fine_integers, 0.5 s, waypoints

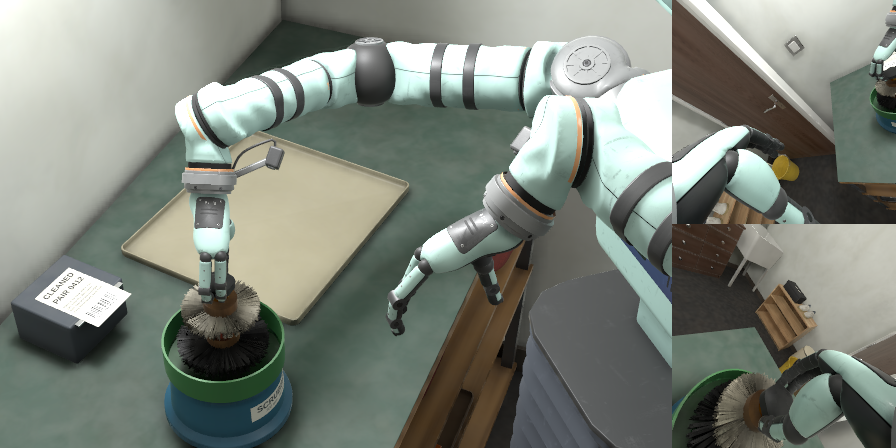R 563 -188 230, -1 0 -100, 36 93 -1, 34, tips 13 16 104, 18 63 105, 3 64 105. L 407 136 445, 0 0 -100, -100 0 0, 81, tips 13 10 103, 18 -89 104, 3 -90 105. Base. Camera 721 784 1147, -23 -73 -64, -95 30 0
56311,-18777,22998,-5773,-30835,80,3448,1292,1615,10415,1810,6289,10503,301,6358,10481,40679,13606,44528,-22217,22211,-10,8060,1267,1030,10332,1784,-8903,10426,347,-8952,10525,0,0,0

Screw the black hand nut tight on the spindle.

56490,-18611,22925,-20529,-23726,172,1936,1571,4729,9326,1705,4192,9903,390,5258,10187,40686,13589,44524,-22214,22206,-3,8060,1267,1030,10332,1784,-8903,10426,347,-8952,10525,12,2,0
